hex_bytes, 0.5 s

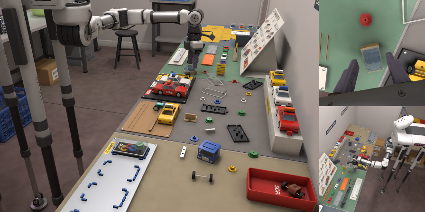R 165 470 1318, -1 100 1, 26 1 -97, 51. Base. Camera 1322, 0 47 88, 100 -1 0

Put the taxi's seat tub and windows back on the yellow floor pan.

7FF7FE93C80080080089E800800800
